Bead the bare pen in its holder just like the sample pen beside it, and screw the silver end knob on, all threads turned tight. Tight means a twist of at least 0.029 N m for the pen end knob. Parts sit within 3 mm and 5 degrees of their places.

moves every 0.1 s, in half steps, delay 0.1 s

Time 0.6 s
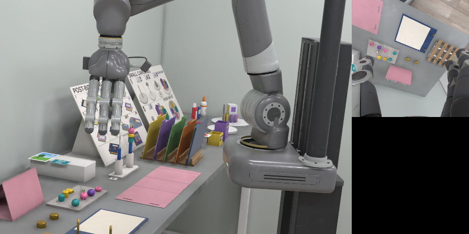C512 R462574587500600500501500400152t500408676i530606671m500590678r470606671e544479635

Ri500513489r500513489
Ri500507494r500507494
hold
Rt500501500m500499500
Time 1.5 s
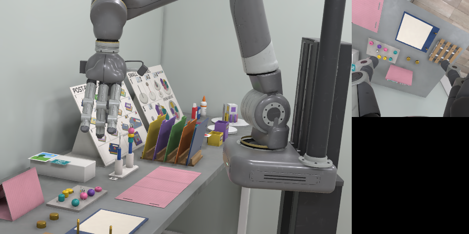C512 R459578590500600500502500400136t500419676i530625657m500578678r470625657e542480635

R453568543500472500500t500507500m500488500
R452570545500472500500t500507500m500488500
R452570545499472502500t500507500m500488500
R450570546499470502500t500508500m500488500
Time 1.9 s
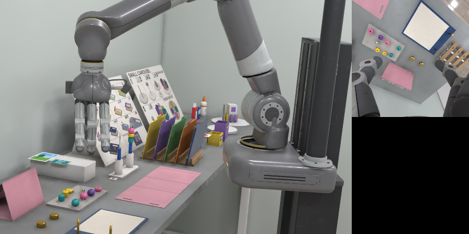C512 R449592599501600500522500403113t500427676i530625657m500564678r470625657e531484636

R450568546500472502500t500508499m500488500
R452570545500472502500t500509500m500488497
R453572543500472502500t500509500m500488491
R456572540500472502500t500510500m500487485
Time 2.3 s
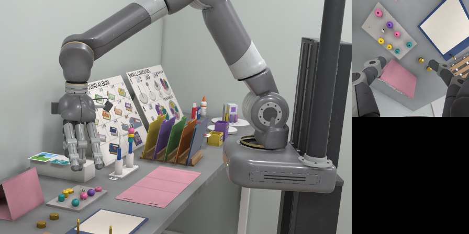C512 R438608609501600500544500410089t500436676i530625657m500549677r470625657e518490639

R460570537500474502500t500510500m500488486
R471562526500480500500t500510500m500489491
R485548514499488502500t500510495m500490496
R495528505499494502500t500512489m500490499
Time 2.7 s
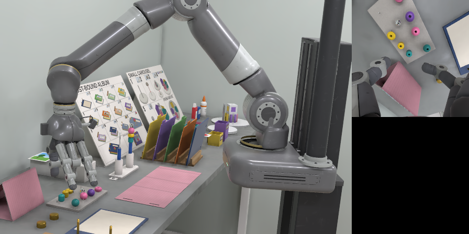C512 R429624617501600500560500420062t500447676i530625657m500532661r470625657e506499642

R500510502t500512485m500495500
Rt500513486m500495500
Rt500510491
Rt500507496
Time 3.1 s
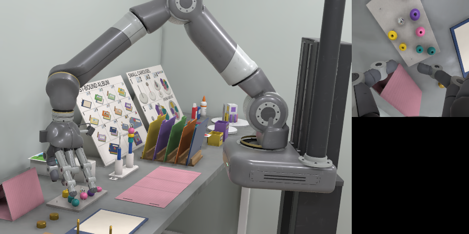C512 R428628617500600500562500422037t500463662i530625657m500523660r470625657e504501643

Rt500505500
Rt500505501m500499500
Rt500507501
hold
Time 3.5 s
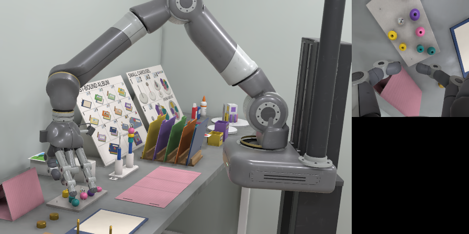C512 R428627617500600500562500422027t500471658i530625657m500521660r470625657e505501643

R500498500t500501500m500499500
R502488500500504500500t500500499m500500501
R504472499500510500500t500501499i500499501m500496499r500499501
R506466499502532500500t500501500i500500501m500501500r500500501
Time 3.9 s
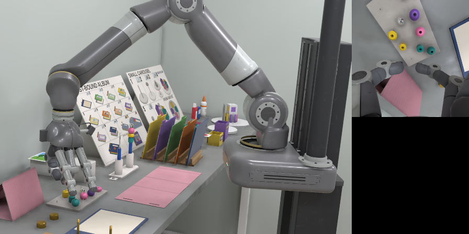C512 R428626617500600500561500421022t500475658i530625657m500520660r470625657e505500643

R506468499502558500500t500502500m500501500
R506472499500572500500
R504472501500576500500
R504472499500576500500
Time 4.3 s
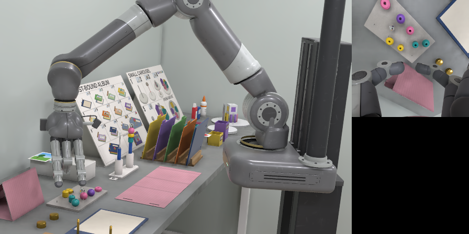C512 R430619617500600500527500404020t500476658i530624658m500520660r470624658e510496640

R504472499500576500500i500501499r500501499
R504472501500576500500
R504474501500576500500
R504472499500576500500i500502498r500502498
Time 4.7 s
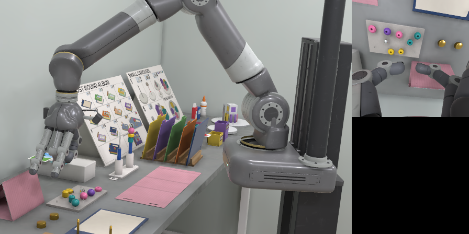C512 R431613617500600500469500405020t500477658i530623658m500520660r470623658e514494636

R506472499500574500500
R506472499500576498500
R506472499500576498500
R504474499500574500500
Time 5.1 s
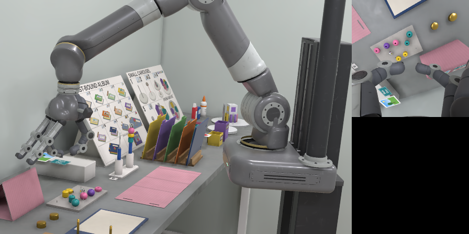C512 R432607617500600500421500439020t500477658i530623659m500520660r470623659e518491633

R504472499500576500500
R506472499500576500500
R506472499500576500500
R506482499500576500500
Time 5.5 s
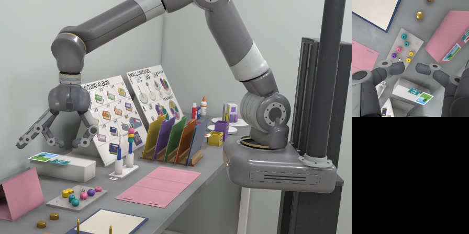C512 R433601617500600500400500493020t500477658i530623659m500520660r470623659e521490630

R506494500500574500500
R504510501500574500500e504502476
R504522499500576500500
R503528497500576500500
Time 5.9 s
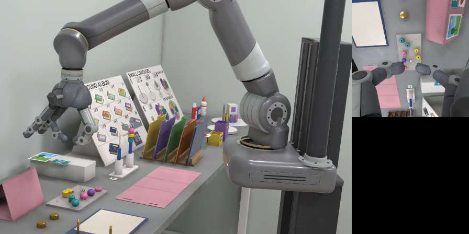C512 R434599617500600500413500549020t500477658i530623659m500520660r470623659e523489626

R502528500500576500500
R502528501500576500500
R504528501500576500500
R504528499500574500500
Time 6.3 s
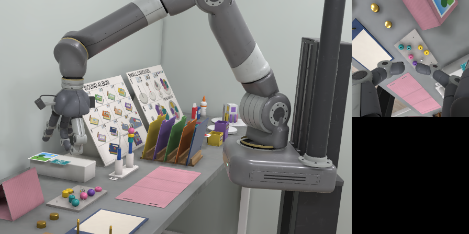C512 R435605616500600500455500589020t500477658i530623659m500520660r470623659e522491621

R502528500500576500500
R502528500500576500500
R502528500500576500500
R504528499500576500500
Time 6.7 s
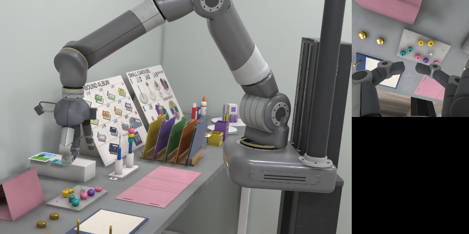C512 R435612616500600500512500599020t500477658i530623659m500520660r470623659e521494615

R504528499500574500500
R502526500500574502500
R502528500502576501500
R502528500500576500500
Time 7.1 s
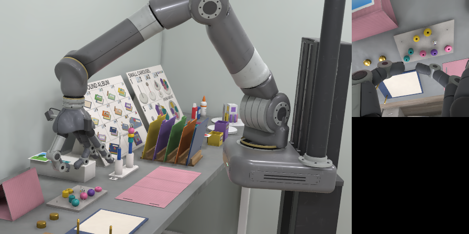C512 R436618616500600500565500576020t500477658i530623659m500520660r470623659e520497609

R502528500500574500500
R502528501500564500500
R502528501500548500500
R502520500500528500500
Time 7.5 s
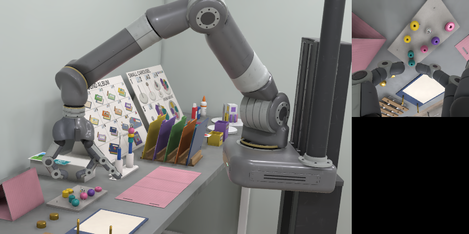C512 R436624616500600500595500530020t500477658i530623659m500520660r470623659e518503601

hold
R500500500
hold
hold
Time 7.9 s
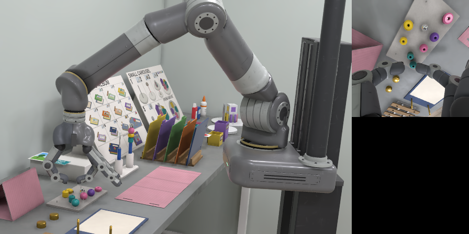C512 R436627616500600500598500518020t500477658i530623659m500520660r470623659e518504599

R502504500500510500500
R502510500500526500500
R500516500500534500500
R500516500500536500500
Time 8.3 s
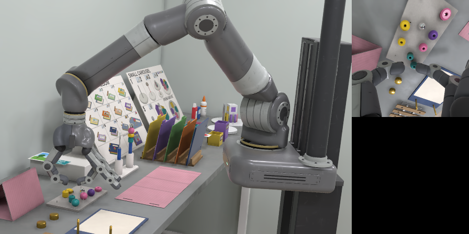C512 R437629616500600500600500505020t500477658i530623659m500520660r470623659e518505598

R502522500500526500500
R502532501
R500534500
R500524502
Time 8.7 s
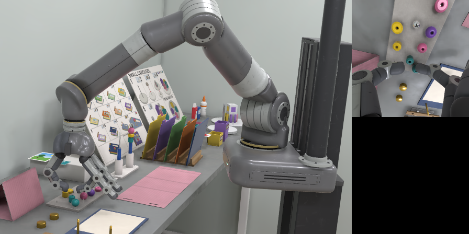C512 R437634616500600500600500490020t500477658i530623659m500520660r470623659e516509594

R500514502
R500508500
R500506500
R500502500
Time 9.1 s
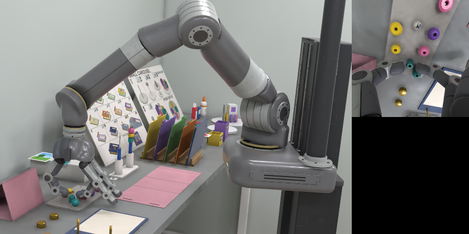C512 R437638616500600500600500490020t500477658i530623659m500520660r470623659e514511594

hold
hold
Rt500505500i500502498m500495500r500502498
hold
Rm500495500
